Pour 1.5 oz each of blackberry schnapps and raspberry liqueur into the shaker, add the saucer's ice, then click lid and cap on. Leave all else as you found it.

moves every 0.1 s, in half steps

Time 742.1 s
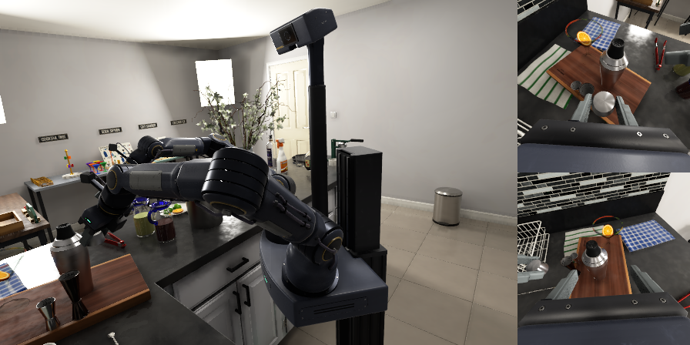C515 R371572458437560451438499579104e452548547 L384582417433571523533500595043e490536358

R555508584494492506500 L446446571500472500500
R551508575494492506503 L447448569499472502500
R538506552495494504500 L461460552499480502500
R524502531499496502500 L475472534500486500500
R512500511500498500500 L488484514
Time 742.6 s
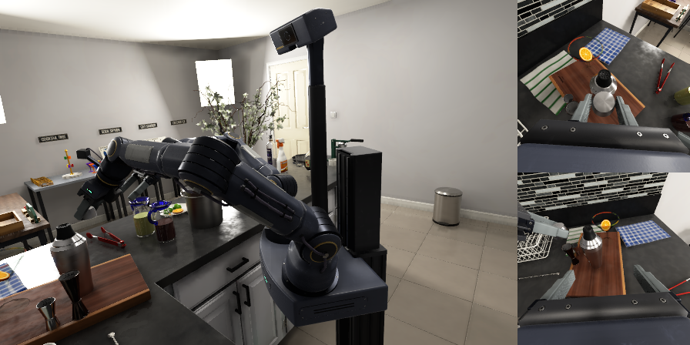C515 R381574473437556446435499576109e466550565 L373572431430571510514500599043e476533377

hold
hold
R503498499
hold
hold
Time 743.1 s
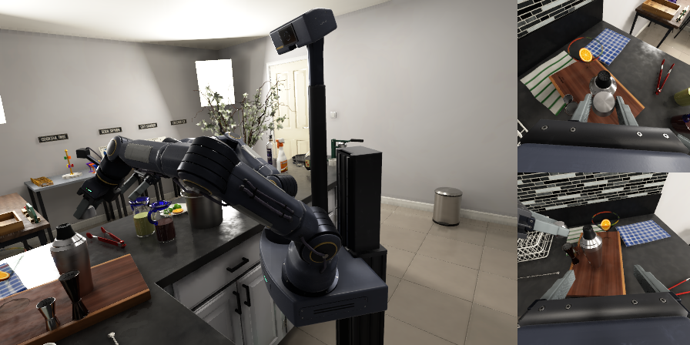C515 R381574474437556446434500575109e467550566 L372571431430571510514500599043e476533378

hold
hold
hold
R502498496
L504500497
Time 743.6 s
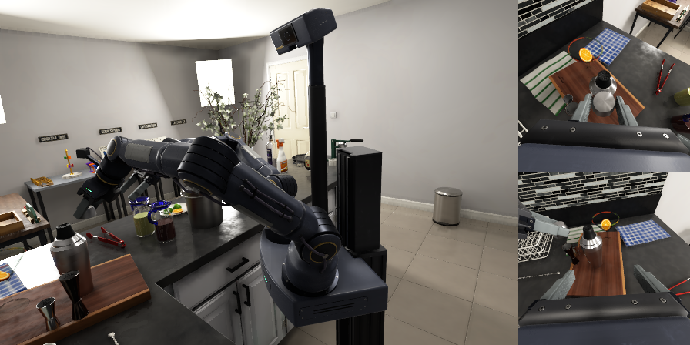C515 R381574473437556446434500575109e467550566 L372571431430571510514500599043e476533378

hold
hold
hold
L483498502
L460498503
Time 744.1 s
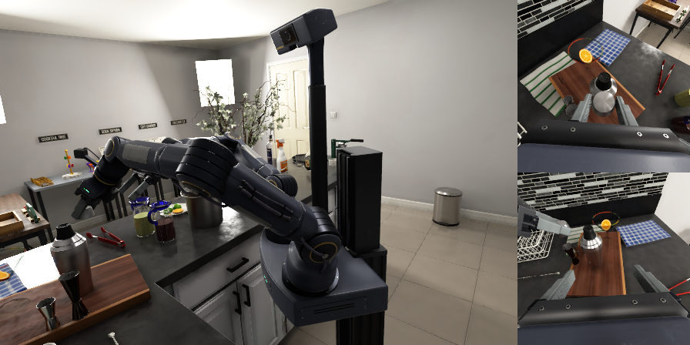C515 R381574473437556446434500575109e466550565 L371571431430571510514500599043e474534378

L430500508
L411504509501500503500
L426522508
L454534505
L481534501
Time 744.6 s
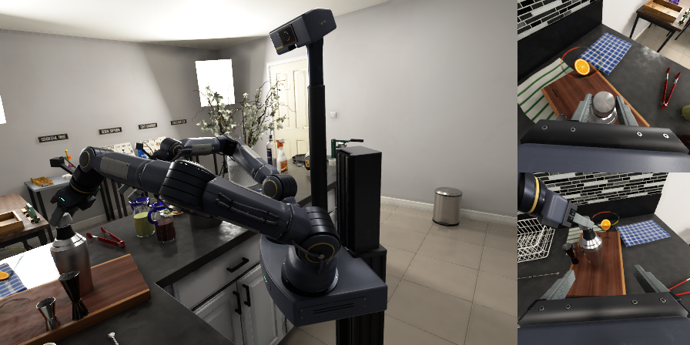C515 R381574473437556446434500576109e466550565 L352576434430571510514500599043e461545389

L496530498
L504528497
L504526497
L503520499
L503512499
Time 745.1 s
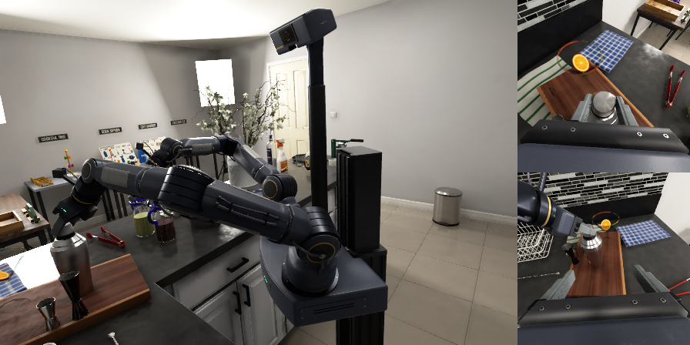C515 R381574473437556446434500575109e467550565 L352583434430570510514500599043e460547387

L504506497
hold
hold
L503510499
L503514499
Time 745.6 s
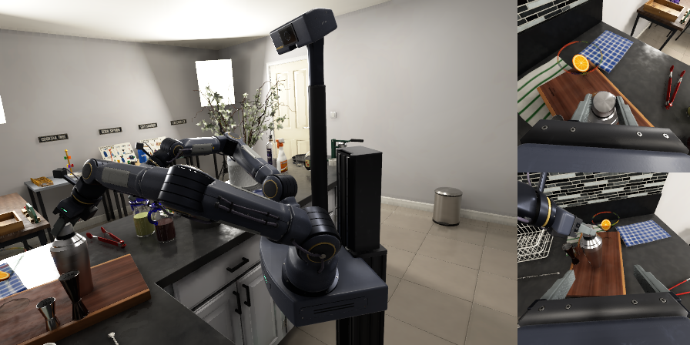C515 R381574473437556446434500575109e466550565 L352583434429570510514500599043e460547387

L503524499
L503532499
L504536497
L504538497499500493500
hold
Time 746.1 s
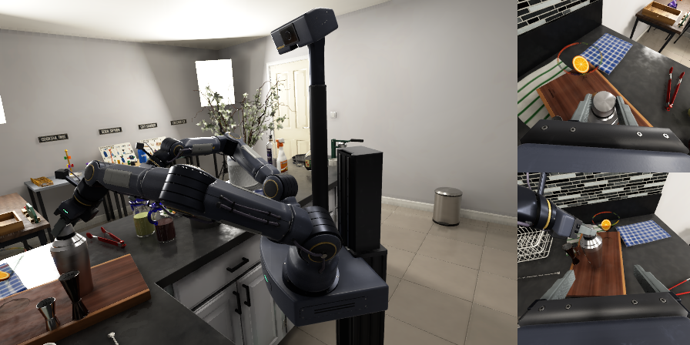C515 R381574473437556446434500575109e466550565 L352584434427568510514500599043e461546386

hold
hold
L504532497
L504524497
L503510499
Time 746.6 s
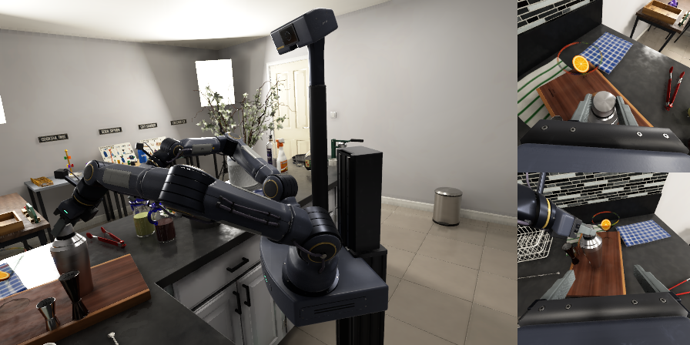C515 R381574473437556446434500575109e466550565 L352584434428568510514500599043e461547386

L503496499
L504488497
L504482497
L504480500
hold
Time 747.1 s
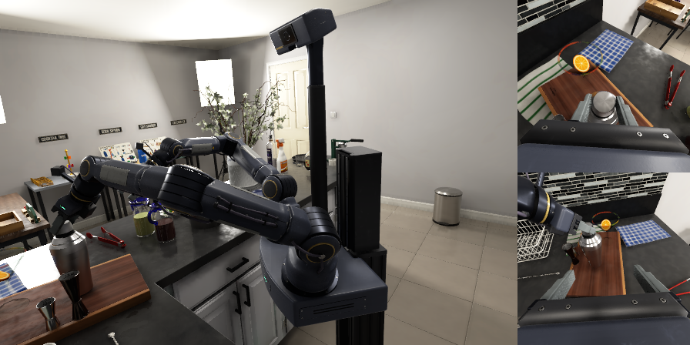C515 R381574473437556446434500575109e467550565 L351582434430571510514500599043e460547388

hold
hold
hold
L505500498
L505504498
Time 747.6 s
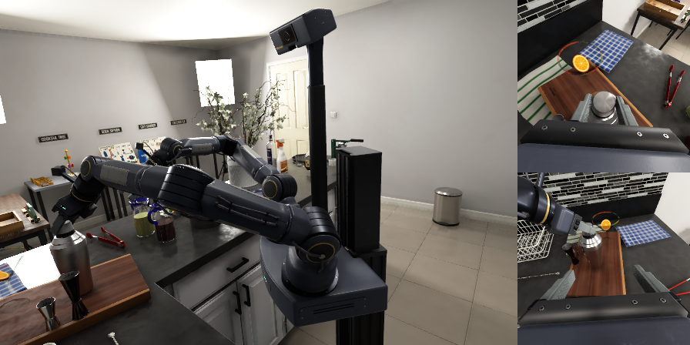C515 R381574473437556446434500575109e467550566 L352582434430571510514500599043e460546388

L504506497
L503506499500500500527
hold
hold
hold
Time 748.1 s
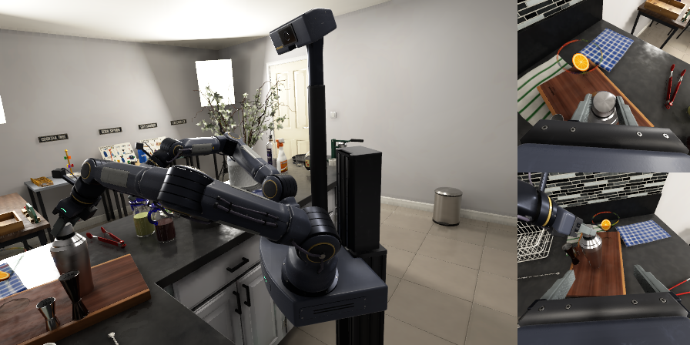C515 R381574473437556446434500575109e467550566 L351583434430571510514500599048e460547388

hold
hold
hold
hold
hold
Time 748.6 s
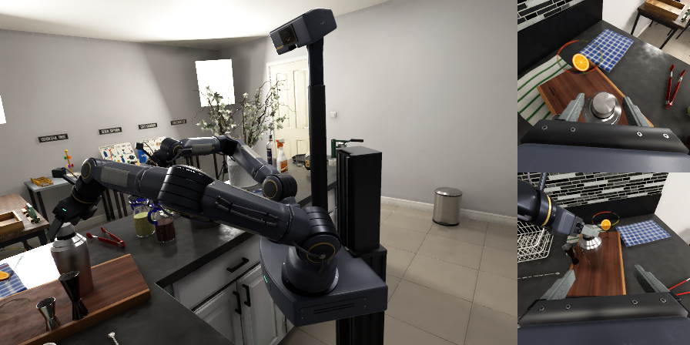C515 R381574473437556446434500575109e467550565 L352583434430571510514500599070e460547388

hold
L511488497
L521472495
L536446492
L551430489501500503511
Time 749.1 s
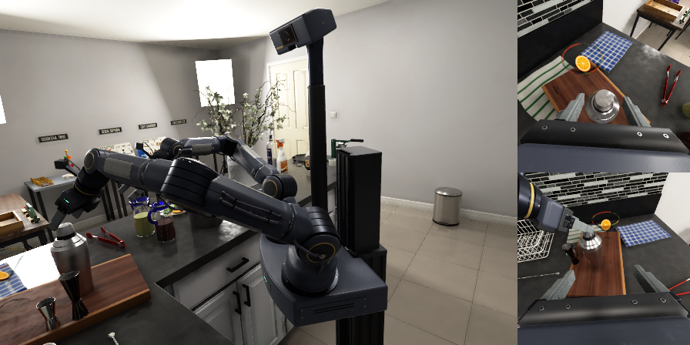C515 R381574473437556446434500575109e467550566 L355577433430571510514500599070e463543386

L575442483502504505500
L593464475501508507524
R504498497 L600486469502510508500
L605498469502510508516e594462434
L601504472502510508500
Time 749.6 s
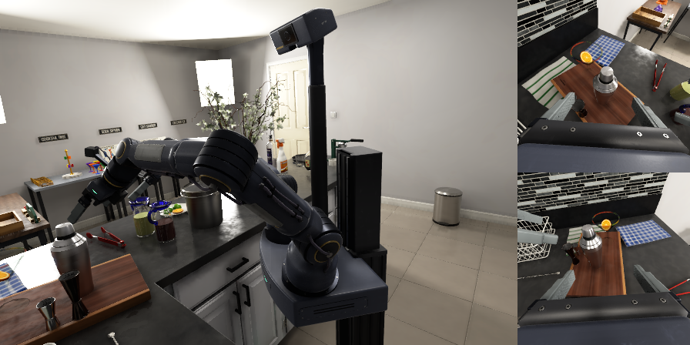C515 R381574473437556446434500575109e466550566 L382569426426565516521500598106e485530370

L592504476502510508504
L568502482502508505500
L542502489501504503500
L521502495
hold
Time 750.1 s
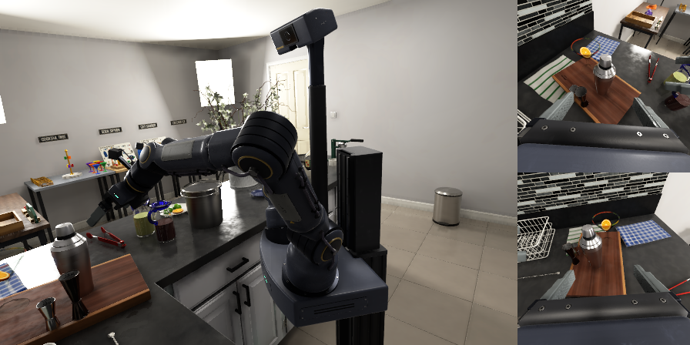C515 R381574473437556446434500575109e466550565 L395570422424562520525500597110e502523364

hold
hold
hold
L503498499
hold
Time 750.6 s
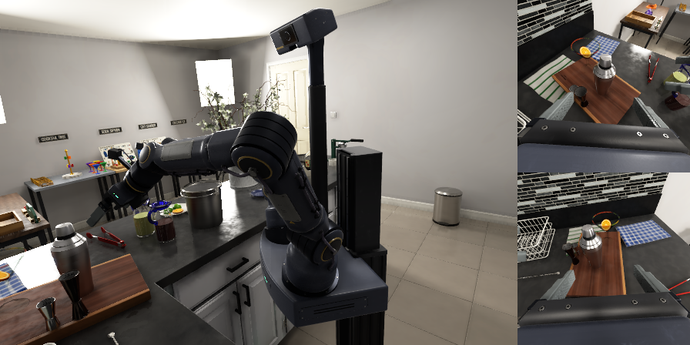C515 R381574473437556446434500575109e466550565 L395570422424562520525500597110e502523364

hold
hold
hold
hold
hold
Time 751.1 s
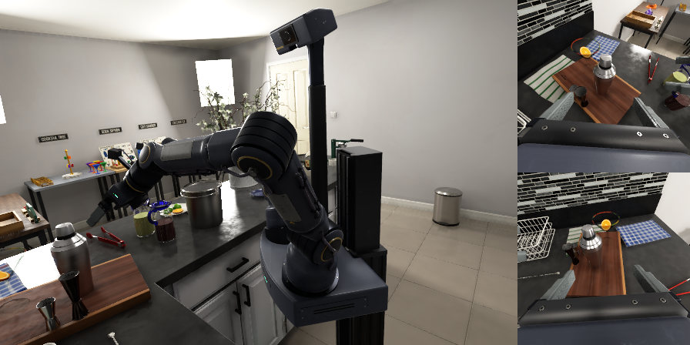C515 R381574473437556446434500575109e466550565 L395570422424562520525500597110e502523364

hold
hold
hold
